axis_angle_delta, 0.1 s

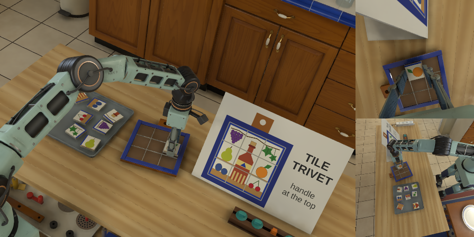R 668 -144 49, -1 -1 -100, -95 -31 1, 51. Base. Camera -316 -600 1223, 65 30 -70, 54 -83 14

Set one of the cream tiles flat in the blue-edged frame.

position: 0.0 0.0 -0.7; rotation: -0.95 0.28 0.09 0.1; gripper: 4.8
base: 0.0 0.0 0.0
